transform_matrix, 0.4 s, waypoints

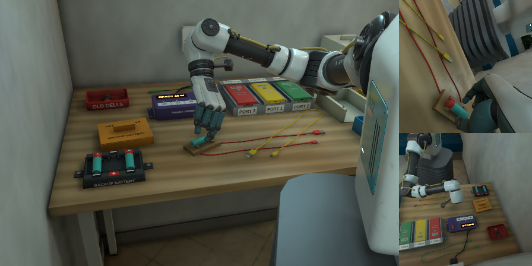R 375 -351 41, 23 26 -94, -74 68 0, 15, tips 15 26 124, 15 68 126, 6 44 74, -10 40 66, -22 39 59. Base. Camera 215 367 467, 20 -84 -50, -97 -24 2
matrix: -0.636 -0.736 0.232 0.375 -0.691 0.676 0.256 -0.351 -0.345 0.003 -0.938 0.041; gripper: 0.015; thumb: 0.015 0.026 0.124; index: 0.015 0.068 0.126; middle: 0.006 0.044 0.074; ring: -0.010 0.040 0.066; little: -0.022 0.039 0.059
base: 0.000 0.000 0.000

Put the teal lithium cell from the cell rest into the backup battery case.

matrix: -0.635 -0.736 0.233 0.376 -0.691 0.677 0.255 -0.350 -0.345 0.001 -0.939 0.028; gripper: 0.016; index: 0.015 0.067 0.126; ring: -0.010 0.040 0.065; little: -0.021 0.040 0.058
